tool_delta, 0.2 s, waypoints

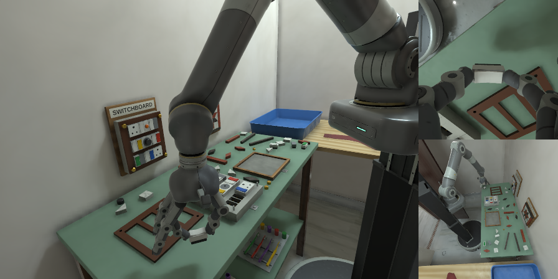R -58 378 426, -4 100 -1, -97 -4 -25, 39, tips 0 -32 176, 30 98 175, 0 30 178, -30 97 175. Base. Camera 1291, -2 33 94, 100 8 0

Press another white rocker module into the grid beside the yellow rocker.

R465483475501500519485t500513497i500500500m500481495r500498501
